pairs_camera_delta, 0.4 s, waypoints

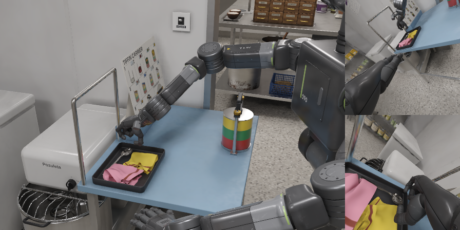R -163 105 1421, -7 82 57, -87 -33 37, 22, tips 17 21 106, 17 73 108, 6 43 74, -10 40 66, -21 39 59. L -22 332 939, -10 79 61, 47 58 -67, 29, tips 56 -104 74, 27 -144 97, 4 -153 102, -18 -145 98, -40 -123 85. Base. Camera 1642, 0 -89 -45

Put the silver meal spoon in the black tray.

R: position x=+23 y=-13 z=-7 rotation rx=-0.6 ry=-1.9 rz=-1.3 grip=+10 thumb thumb_x=-1 thumb_y=-8 thumb_z=+3 index index_x=-1 index_y=+7 index_z=+3 middle middle_x=+0 middle_y=+0 middle_z=+0 ring ring_x=+0 ring_y=+0 ring_z=-1 little little_x=+0 little_y=+0 little_z=+0 | L: position x=+0 y=+0 z=+0 grip=+1 thumb thumb_x=+0 thumb_y=+0 thumb_z=+0 index index_x=+0 index_y=+0 index_z=+0 middle middle_x=+0 middle_y=+0 middle_z=+0 ring ring_x=+0 ring_y=+0 ring_z=+0 little little_x=+0 little_y=+1 little_z=+1 | base forward=+0 left=+0 turn_left=+0.0
